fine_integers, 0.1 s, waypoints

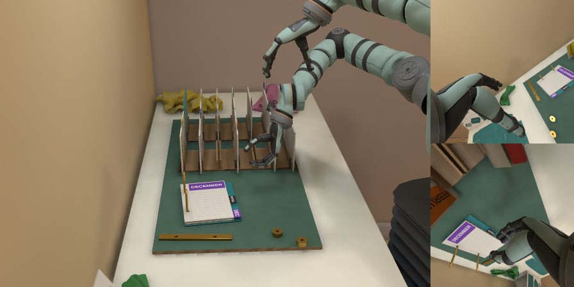R 505 -318 128, 95 6 -32, -32 41 -86, 26, tips 13 20 104, 20 59 105, 5 59 105. L 484 -98 444, 0 0 -100, -100 0 0, 81, tips 13 10 103, 18 -89 104, 3 -90 105. Base. Camera 875 928 800, -19 -88 -44, -97 23 -3
50486,-31777,12810,-11000,16274,-7180,2626,1278,1995,10445,2001,5869,10535,512,5891,10484,48378,-9822,44438,22211,-22215,-49,8060,1271,1029,10332,1784,-8901,10427,343,-8950,10525,0,0,0

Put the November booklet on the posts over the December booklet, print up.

49335,-33768,15372,-8713,17974,-6901,2625,1303,1995,10423,1999,5931,10522,509,5899,10481,48395,-9771,44381,22210,-22217,-41,8060,1271,1029,10332,1784,-8901,10427,343,-8950,10525,-1,0,0
